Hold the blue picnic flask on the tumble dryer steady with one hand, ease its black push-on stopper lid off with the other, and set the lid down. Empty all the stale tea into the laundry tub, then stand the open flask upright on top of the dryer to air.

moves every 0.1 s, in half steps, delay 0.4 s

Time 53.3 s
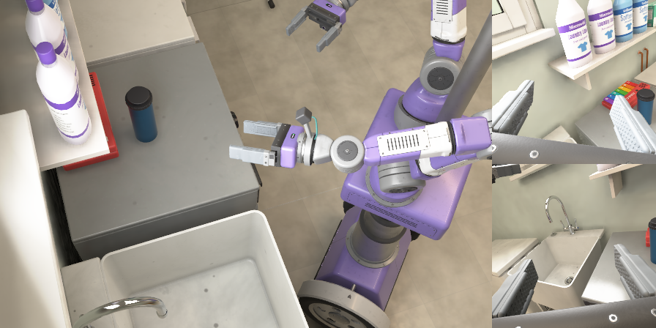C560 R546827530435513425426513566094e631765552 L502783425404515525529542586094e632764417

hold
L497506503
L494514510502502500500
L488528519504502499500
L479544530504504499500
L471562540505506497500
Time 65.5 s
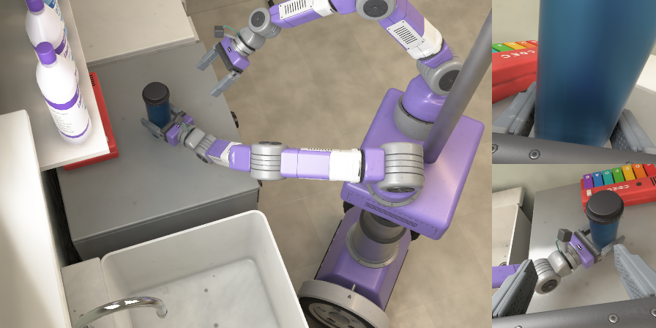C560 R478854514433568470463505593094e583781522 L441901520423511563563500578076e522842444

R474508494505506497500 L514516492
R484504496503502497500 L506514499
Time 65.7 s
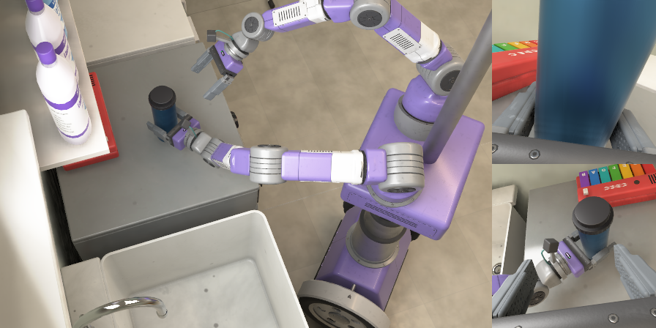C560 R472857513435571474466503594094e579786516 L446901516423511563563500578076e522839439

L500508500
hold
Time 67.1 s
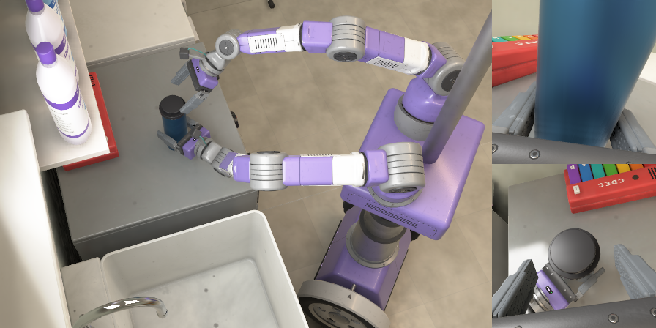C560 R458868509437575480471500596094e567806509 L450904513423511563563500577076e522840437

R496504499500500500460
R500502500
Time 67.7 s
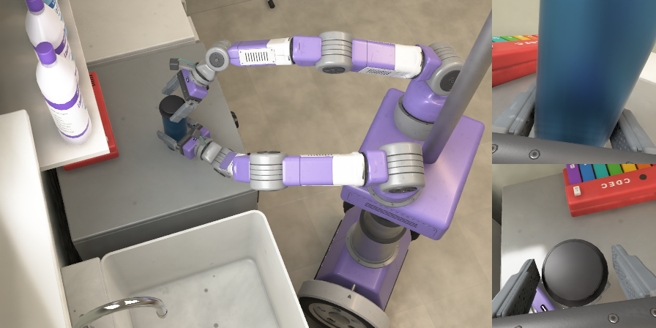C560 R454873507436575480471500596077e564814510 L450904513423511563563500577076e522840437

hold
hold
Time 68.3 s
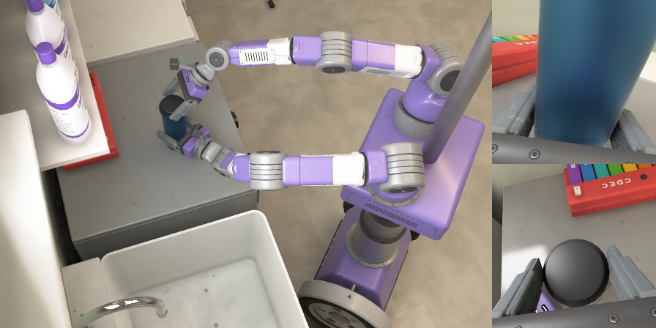C560 R454873507436575480470500596076e564814510 L450904513423511563563501577076e522840437

R500498502
R500494500 L500500498502500500500
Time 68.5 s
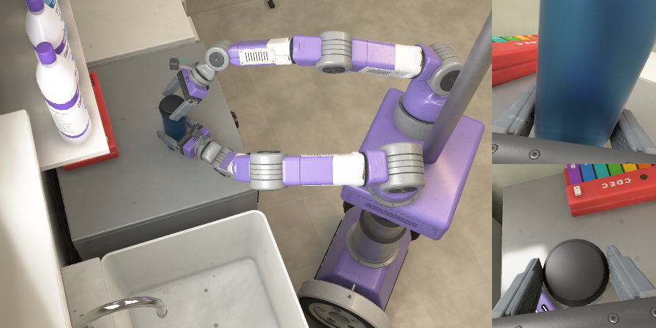C560 R454873507436575480470500596076e564814510 L450904513423511563563501577076e522840437

R500490500
R500486502
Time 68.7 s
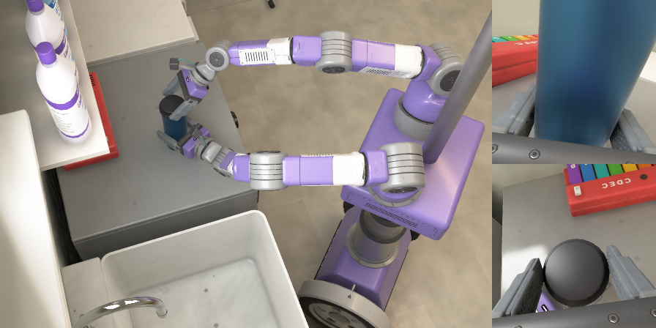C560 R454873507436575480470500596076e564814510 L450904513423511563563501577076e522840437

R500484502
R498480500
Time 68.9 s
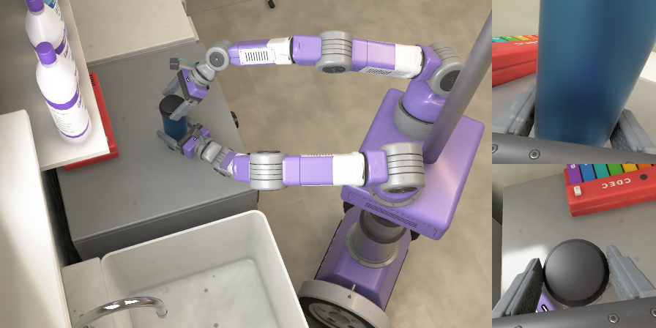C560 R454873507436575480470500596076e564814510 L450904513423511563563501577076e522840437

R500474500
R500474498
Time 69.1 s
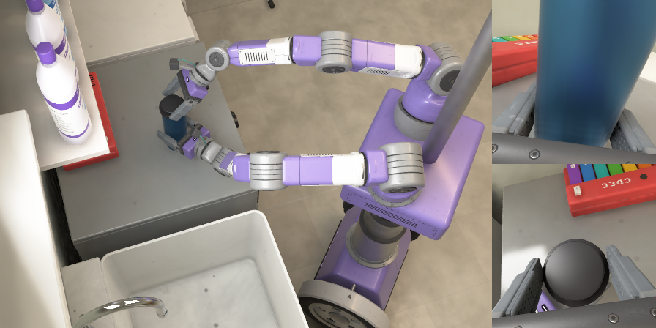C560 R454872507436575480470500596076e564814510 L450904513423511563563500577076e522840437

R500480500
R500490500
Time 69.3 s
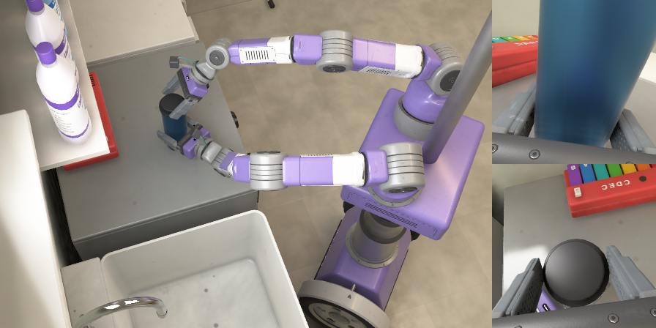C560 R454870508436575480470500596076e564813510 L450904513423511563563500578076e522840437

R500496498
hold
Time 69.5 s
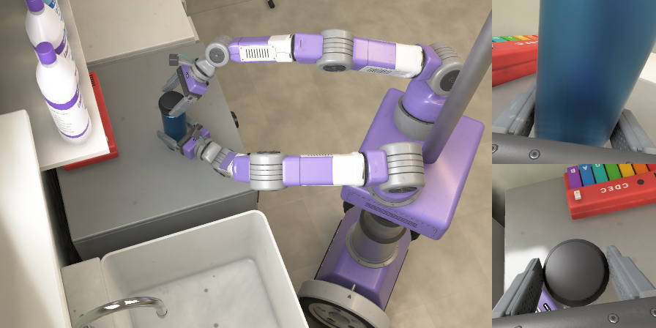C560 R454867508436575480471500596076e565812510 L450904513423511563563500577076e522840437

hold
R506500509500498500500
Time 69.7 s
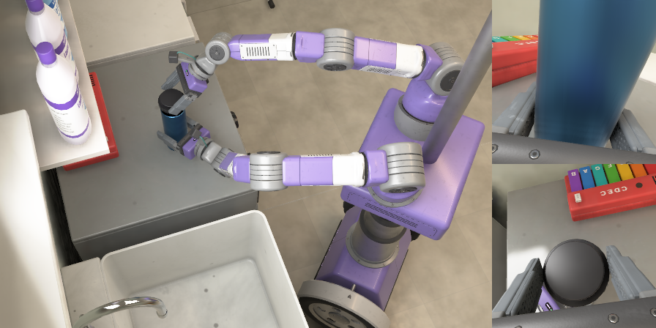C560 R454865508436575480471500596076e565811510 L450904513423511563563500578076e522840437

R513500519500492500500
R522500538500486500500
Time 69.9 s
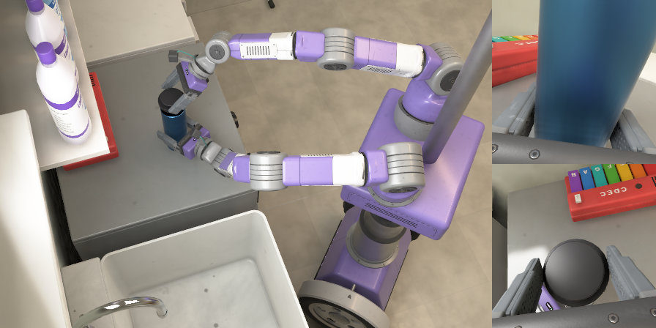C560 R454865508436575480470500596076e565812510 L450904513423511563563500578076e522840437

R534500553500480500500
R544500565500474500500
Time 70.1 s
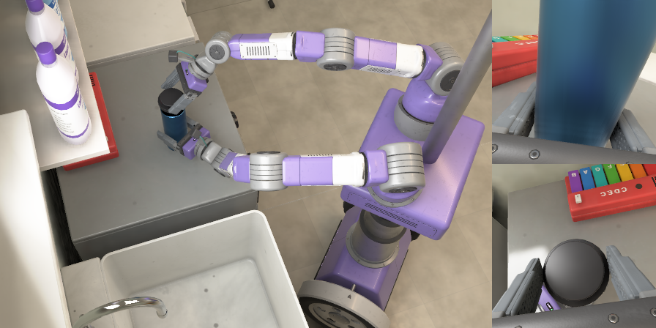C560 R454865508436575480470500595076e565811510 L450904513423511563563500578076e522840437

R548506574500472498500
R548524574500472498500
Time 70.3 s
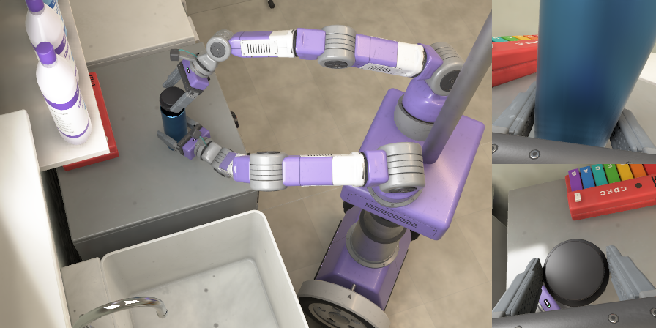C560 R456865511437575478467500594076e566808514 L450904513423511563563500577076e522840437

R544546567500474500500
R531570548500480500500e494532543
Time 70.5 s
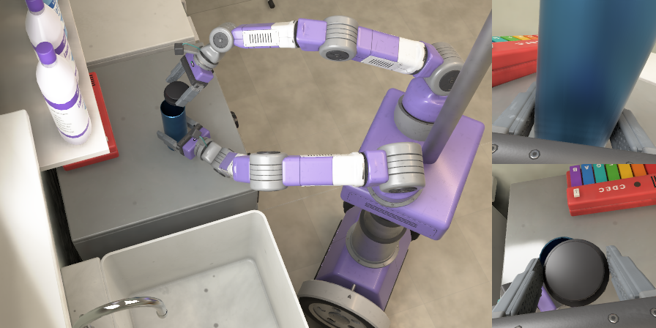C560 R460865517439574473459500591076e568804520 L450904513423511563563500577076e522840437

R518588528500488500500
R507600511
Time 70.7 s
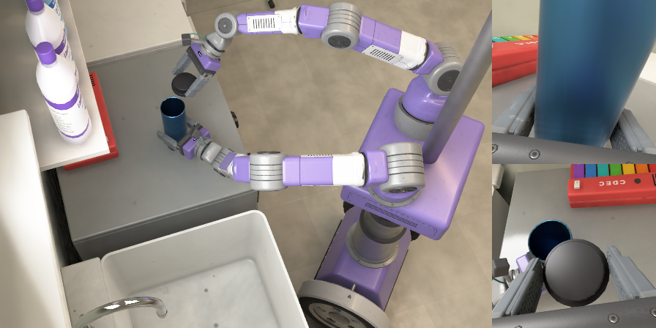C560 R465866526443575466449500586076e569803528 L450904513423511563563500577076e522840437

R501602504
R500602502
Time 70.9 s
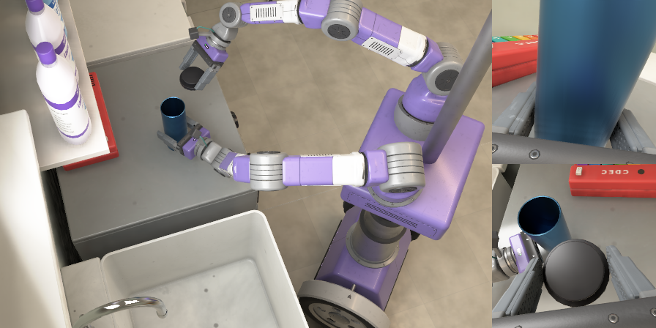C560 R471875533447575460440500580076e569806534 L450904513423511563563500578076e522840437

R500600500
R500590500
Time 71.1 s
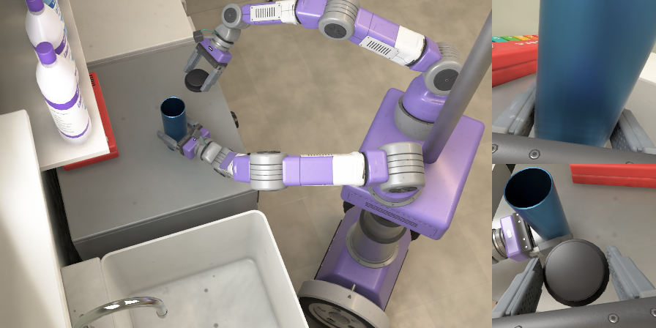C560 R472886535448575459438500579076e567812536 L450904513423511563563500578076e522840437

R500576500
R500554502
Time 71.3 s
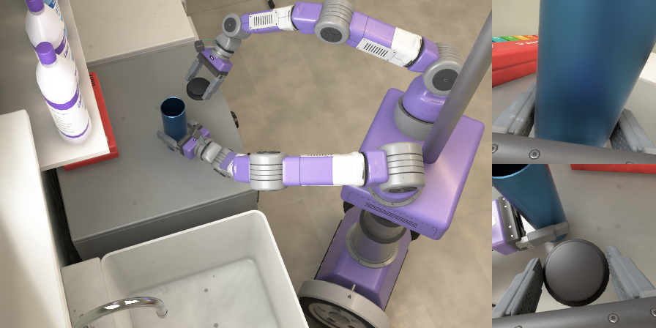C560 R472897535448575459438500579076e565819537 L450904513423511563563500578076e522840437

R500536500
R500524500
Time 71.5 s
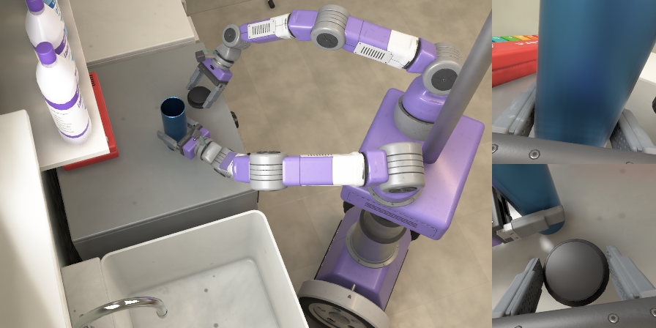C560 R472908535448575459438500579076e564827538 L450904513423511563563500578076e522840437

R500518500
R500508500
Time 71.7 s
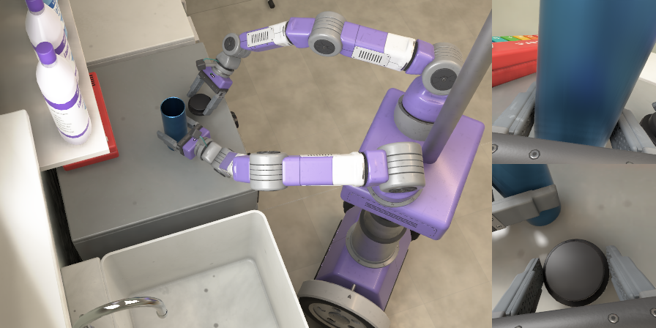C560 R472913535448575459438500579076e564833539 L450904513423511563563500578076e522840437

hold
hold
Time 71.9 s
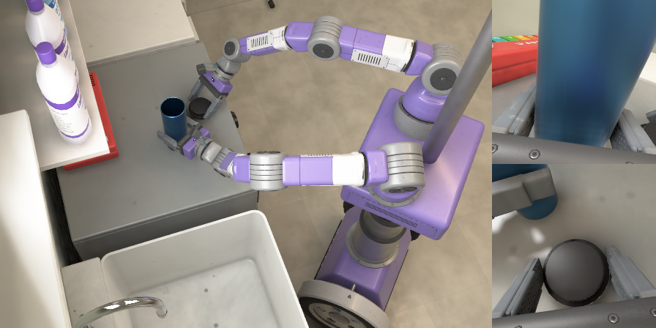C560 R472917535448575459439500579076e564835539 L450904513423511563563500578076e522840437

R500502500500500500518 L500492500
L500480500
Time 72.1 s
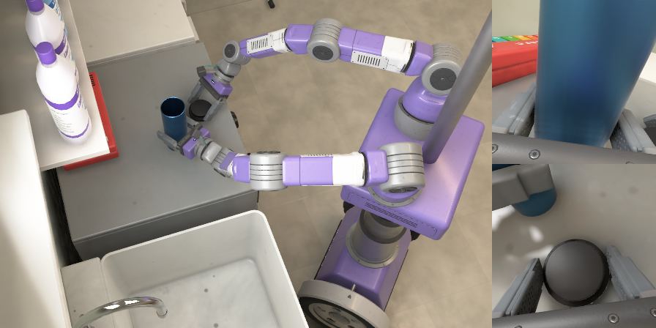C560 R471918535447575459439500579076e564836539 L450904513423511563563500578076e522840437

L500460498
L504448491
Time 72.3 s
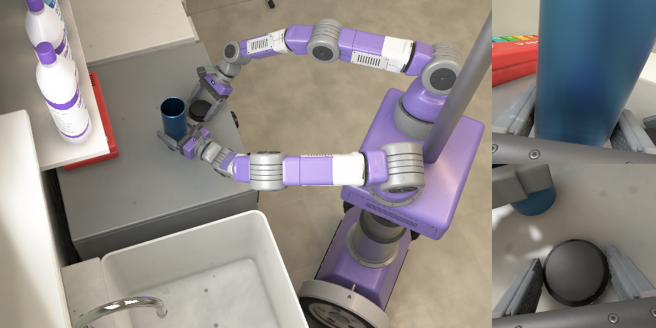C560 R472918535447575459439500579076e564836539 L450904513423511563563500578076e522840437

R500500500 L514448465500498500500
R500496500 L523460438500496500500
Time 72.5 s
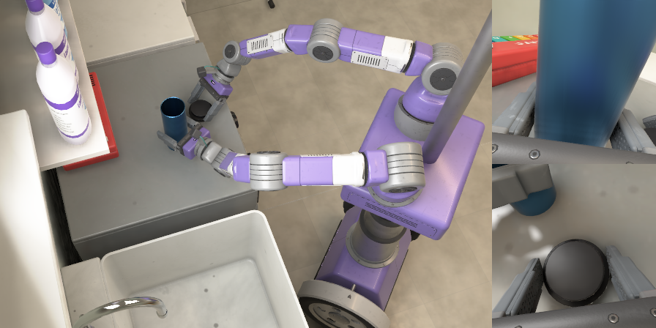C560 R472918535447575459439500579076e564836539 L450903513423511563563500578076e522838437

R504490501 L530478418
R508480506 L536494406500496502500
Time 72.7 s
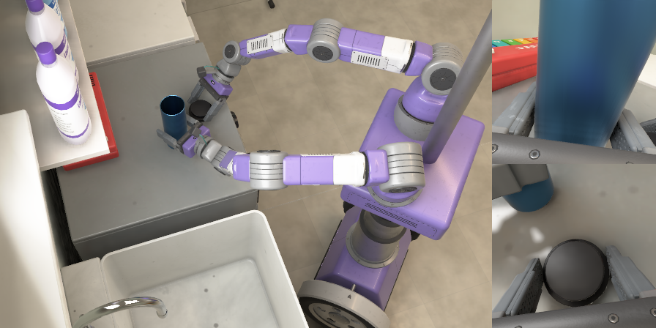C560 R472918535447575459439500579089e564836539 L450899513423511563563500578076e522833435

R513462511 L537500402
R520446515 L537502402500496500500
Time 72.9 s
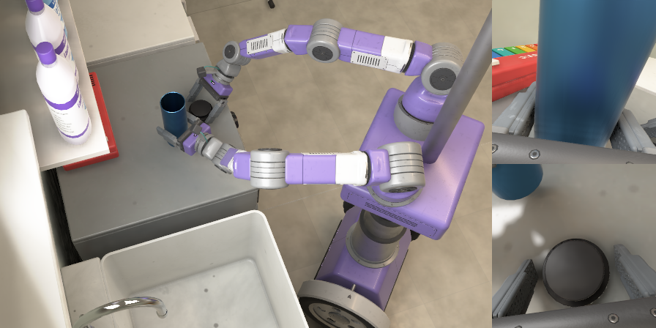C560 R472918535447575459439500579094e564836539 L453892506422511561562500579076e523827430

R523432517 L537502402500494500500
R525424518e517424502 L537502404
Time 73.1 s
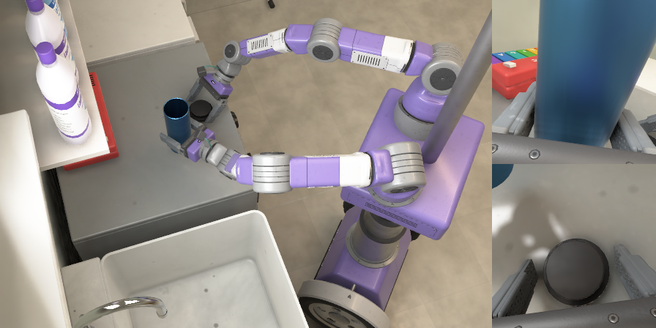C560 R472917535447575459439500579094e564833540 L456892498421511561561500579076e525824423

R526418520 L537502402500496500500
R526416520 L536502400500496500500
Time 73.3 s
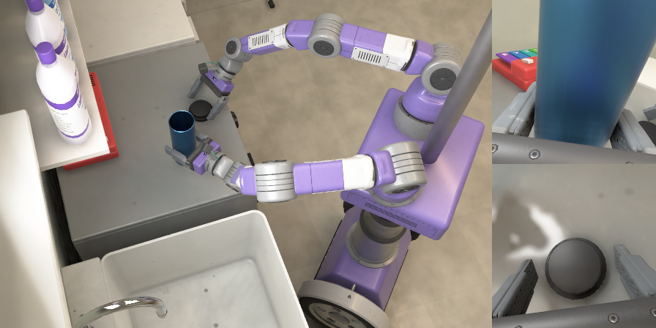C560 R475910538447575460439499579094e565826541 L461892484420511559559500580076e527821416

R523422519 L537500402500496502500
R520436515 L539502401500494502500
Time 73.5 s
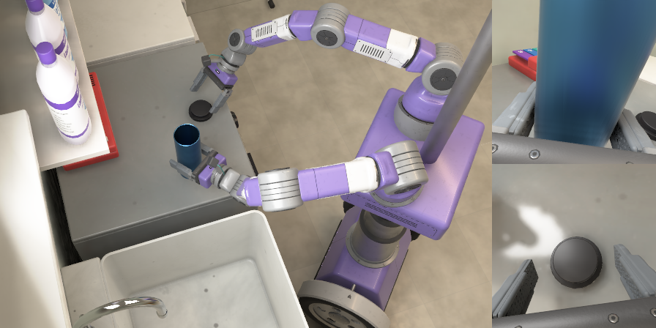C560 R477902540447574460439499579094e567817541 L465892474419511558558500582076e529819409

R513456509 L537504402500494500500
R507474504 L535502402500496500500
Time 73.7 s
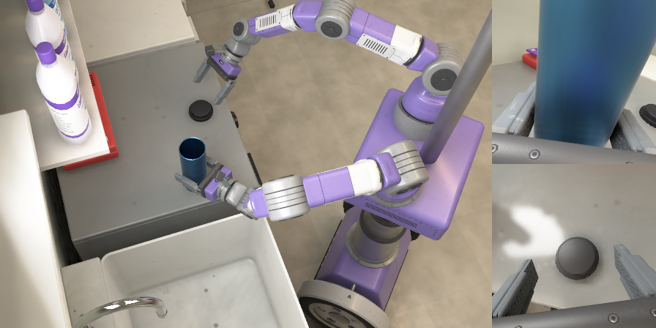C560 R480892542447574460439499579094e570809542 L469892462418511556556500583076e533817403

R502488501 L537502404500496500500
R500496502 L537502404500496500500
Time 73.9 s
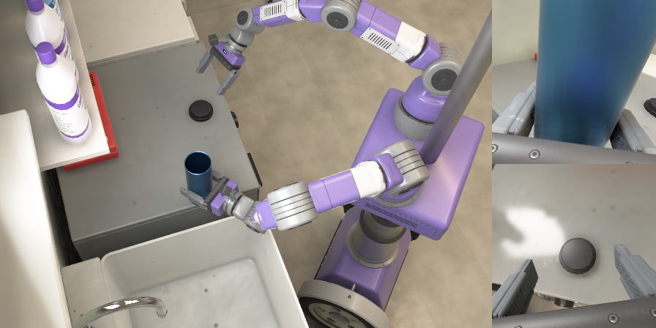C560 R482887543447575460439499579094e573803542 L472892454417510555555500583076e536816398

L536502406500496500500
L532500409500496500500
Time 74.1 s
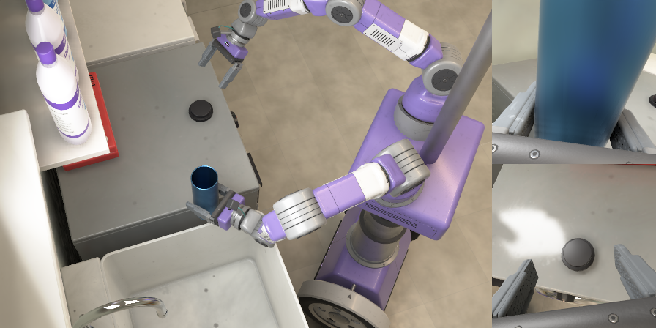C560 R483882544447575459439500579094e574801542 L477893440416511553553500585076e540815393

L528500423500496500500
L522500441500496500500
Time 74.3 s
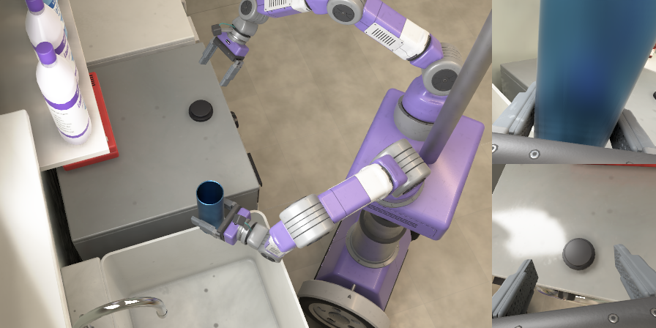C560 R483881544447575459439500579094e574801542 L480893432415511552552500585076e544814388

L515500461
L511500477
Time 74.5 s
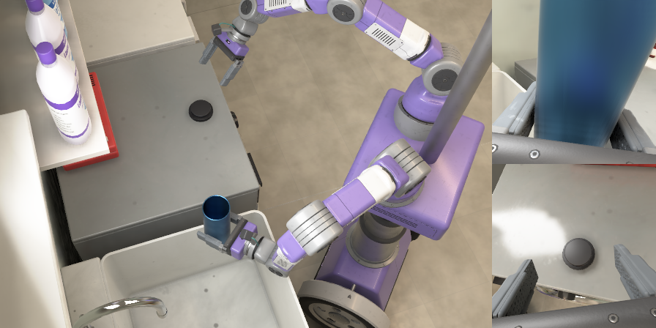C560 R483882544447575459439500579094e574801542 L485893419414511550551500586076e547813385

L505500488
hold
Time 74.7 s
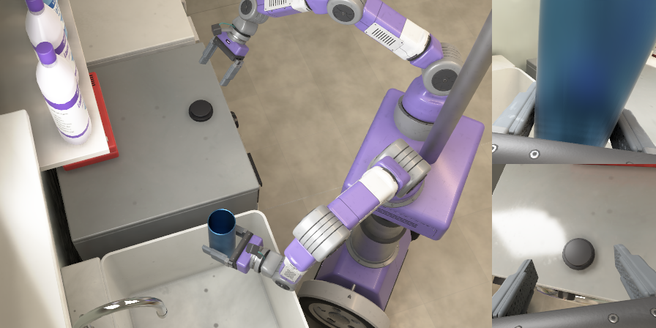C560 R483881544447575459439500579094e574801542 L487893414414511549550500587076e550813382

hold
hold
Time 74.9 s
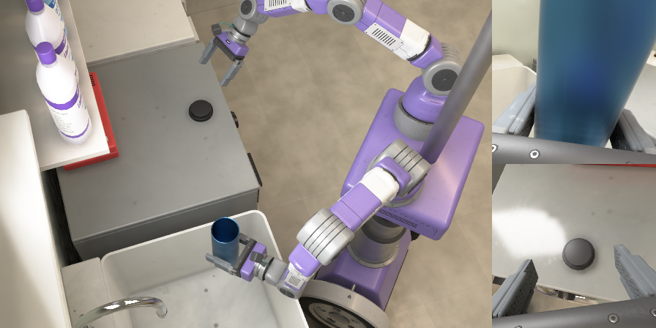C560 R483882544447575459439500579094e574801542 L489894410413511549549500587076e550813381

hold
L500498500513498493500
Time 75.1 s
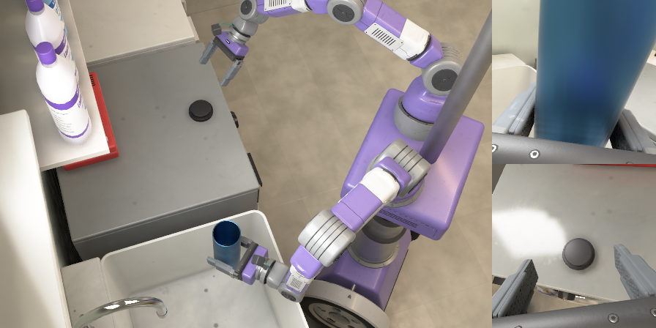C560 R483882544447575459439500579094e574801542 L489894409413511549549500587076e551813381

L500498500525496485500
L500498500536494480500
